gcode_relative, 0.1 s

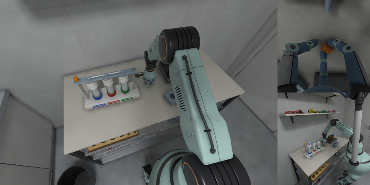R 573 -77 21, 0 -1 -100, 87 -50 0, 26, tips 0 -25 146, 18 10 150, -16 9 149. Base. Head -19 55. Camera 38 186 747, 54 -19 -82, -33 -95 0

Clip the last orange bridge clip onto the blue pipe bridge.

G91 G1 X-0.1 Y-0.8 Z5.5 A0.8 B-0.8 C-2.0 S10.6
M100 (index) -1.0 0.6 0.3
M100 (middle) -0.1 0.9 -0.2
